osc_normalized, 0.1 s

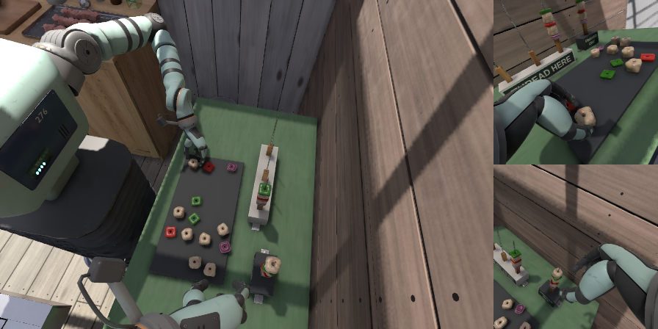R 545 -210 373, -8 41 -91, 98 18 0, 19, tips 13 17 104, 13 62 105, 5 36 62. L 354 167 44, -15 -43 -89, -94 33 0, 25, tips 13 -14 104, 13 -65 105, 5 -36 62. Base. Camera 566 -230 751, -4 51 -86, 98 17 6

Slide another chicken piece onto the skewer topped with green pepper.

[0.000, 0.000, 0.000, 0.000, 0.000, 0.000, 0.52, 0.000, 0.000, 0.000, 0.000, 0.000, 0.000, 0.000, 0.000, 0.000, -0.003, -0.006, -0.021, 0.000, 0.000, 0.000, 0.55, 0.000, 0.000, 0.000, 0.000, 0.008, 0.000, 0.000, 0.000, 0.000, 0.000, 0.000, 0.000]
